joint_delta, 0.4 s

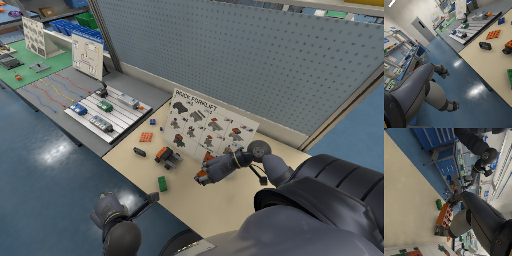R joints -31 26 14 131 79 -75 -109, 313 -202 933, 55 24 -80, -24 96 12, 59, tips 15 10 124, 23 84 125, 6 84 126, -10 43 56, -22 41 51. L joints -15 12 -43 136 -46 -92 55, 345 124 937, 19 8 -98, -90 -39 -21, 75, tips 15 -2 124, 24 -92 126, 7 -92 125, -10 -40 66, -21 -39 60. Torso joints 801. Base. Head -28 50. Camera 118 -36 1508, 57 -30 -77, -47 -88 0

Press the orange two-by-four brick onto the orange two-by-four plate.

R722477333407379475601485t501512499i500494500m500494499r500500500l501499501 L501500500501501499499499t500500500i500500500m500499500r500500500l500500499 E500500
